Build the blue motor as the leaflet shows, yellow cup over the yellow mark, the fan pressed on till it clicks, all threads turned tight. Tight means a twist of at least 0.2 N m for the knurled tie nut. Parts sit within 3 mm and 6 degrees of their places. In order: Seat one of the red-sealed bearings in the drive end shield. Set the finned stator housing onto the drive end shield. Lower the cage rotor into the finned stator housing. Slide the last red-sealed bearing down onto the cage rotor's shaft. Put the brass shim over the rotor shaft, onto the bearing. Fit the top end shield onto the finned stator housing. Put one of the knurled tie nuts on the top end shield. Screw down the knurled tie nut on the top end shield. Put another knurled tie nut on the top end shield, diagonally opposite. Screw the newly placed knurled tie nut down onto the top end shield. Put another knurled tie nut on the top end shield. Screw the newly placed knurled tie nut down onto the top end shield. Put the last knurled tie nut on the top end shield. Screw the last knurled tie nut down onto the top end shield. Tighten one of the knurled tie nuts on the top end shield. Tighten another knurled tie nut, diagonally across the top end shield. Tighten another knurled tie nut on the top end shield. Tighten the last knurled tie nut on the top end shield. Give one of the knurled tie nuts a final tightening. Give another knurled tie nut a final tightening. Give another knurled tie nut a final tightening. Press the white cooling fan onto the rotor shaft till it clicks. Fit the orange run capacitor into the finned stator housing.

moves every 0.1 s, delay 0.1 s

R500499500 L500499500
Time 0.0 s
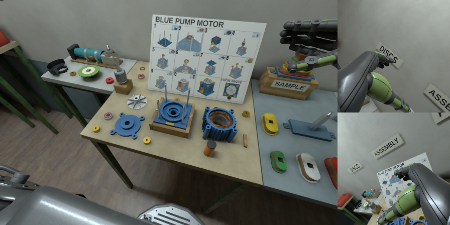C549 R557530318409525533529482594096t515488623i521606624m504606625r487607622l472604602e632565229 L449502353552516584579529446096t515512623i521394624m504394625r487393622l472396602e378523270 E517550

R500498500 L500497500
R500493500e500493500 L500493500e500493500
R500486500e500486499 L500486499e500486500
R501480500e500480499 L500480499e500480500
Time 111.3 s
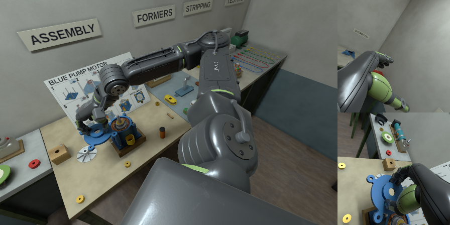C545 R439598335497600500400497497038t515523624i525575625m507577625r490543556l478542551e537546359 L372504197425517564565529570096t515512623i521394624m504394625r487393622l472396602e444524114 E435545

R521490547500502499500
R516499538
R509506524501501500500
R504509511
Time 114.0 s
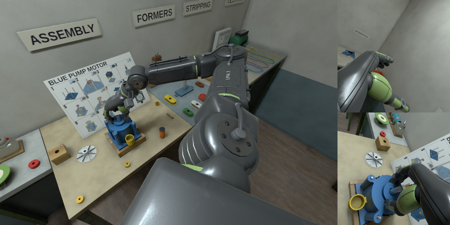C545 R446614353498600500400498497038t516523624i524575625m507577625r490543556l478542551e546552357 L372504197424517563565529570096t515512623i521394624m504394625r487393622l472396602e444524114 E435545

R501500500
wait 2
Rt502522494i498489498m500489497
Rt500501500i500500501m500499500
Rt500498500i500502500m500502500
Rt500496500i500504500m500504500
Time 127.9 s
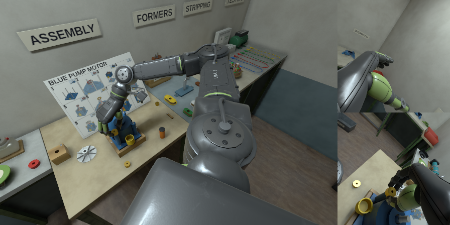C545 R445613339493600495428492431017t514532624i523564625m506563625r490543556l478542550e536553359 L372504197425516563565529570096t515512623i521394624m504394625r487393622l472396602e444524114 E435545

R500500500500534500500
R500500500500532501500
R500500500500531500500
R500500500500531500500
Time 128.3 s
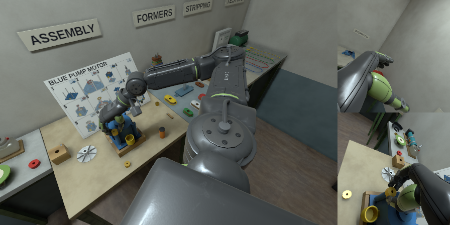C545 R445613339491600499403491476017t514532624i523564625m506563625r490543556l478542550e546553357 L372504197424516563565529570096t515512623i521394624m504394625r487393622l472396602e444524114 E435545

R500500500500532500500
R500499500500533500500
R500500500500535500500
R499500500500541501500e467497510 Le500500501
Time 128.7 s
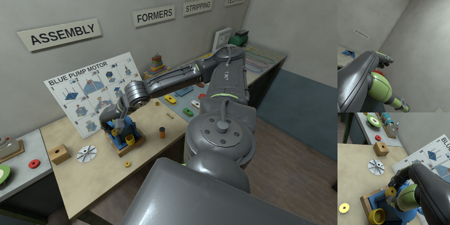C545 R446614339492600502404492528016t514532624i523564625m506563625r490543556l478542550e542554358 L372504197424516563565529570096t515512623i521394624m504394625r487393622l472396602e444524114 E435545

R499499500500546501500
R499499500500550500500
R499500500500554500500
R499499501501556499500e425500499
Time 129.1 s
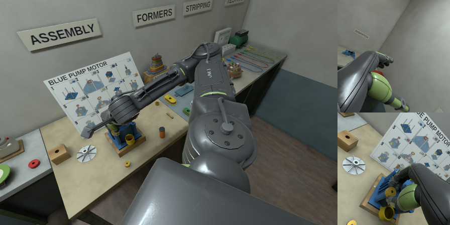C545 R445614338494600505436493577017t514532624i523564625m506563625r490543556l478542550e525552361 L372504197424516563565529570096t515512623i521394624m504394625r487393622l472396602e444524114 E435545

R499499501500557499500e431499492
R499500501500556499500e441490488 Le500500500
R500500501500554499500e450480485
R501499502501537499500t503521493m500491496e469481489
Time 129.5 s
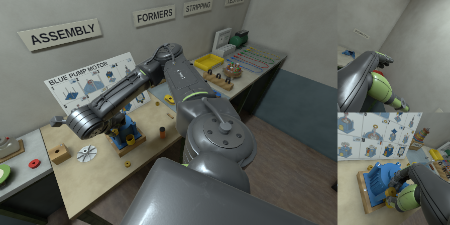C545 R445614338500600506514494599017t514531624i523563625m506563625r490543556l478542550e498551359 L372504197424517563565529570096t515512623i521394624m504394625r487393622l472396602e445524114 E435545

R501499501501516500500
hold
hold
R502499501499497499500t503518494i499492497m500492496
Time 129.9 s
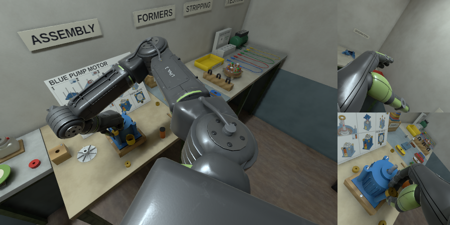C545 R445614338502600507546493589017t514532624i523563625m506563625r490543556l478542550e490547356 L372504197424517563565529570096t515512623i521394624m504394625r487393622l472396602e445524114 E435545

R501499501499491499500t501508498i500497499m500497499e504490501
R502499501499472500500t500499500i500501500m500501500e514484503
R502499501499453500500t499497500i500503500m500503500
R503499501499444500500t499497500i500504500m500504500
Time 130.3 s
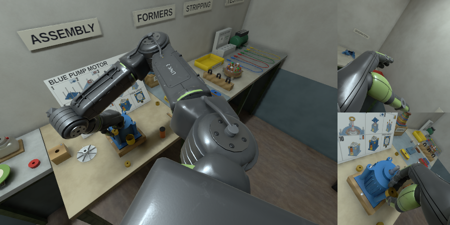C545 R446614338501600507527493596018t514530625i524564625m506564625r490543556l478542550e493543356 L372504197425517563565529570096t515512623i521394624m504394625r487393622l472396602e445524114 E435545

R503500501500443500500i500503500
R503499501500443500500i500499500m500501500
R502499500500445500500i500498500
R502499500500451501500m500499500
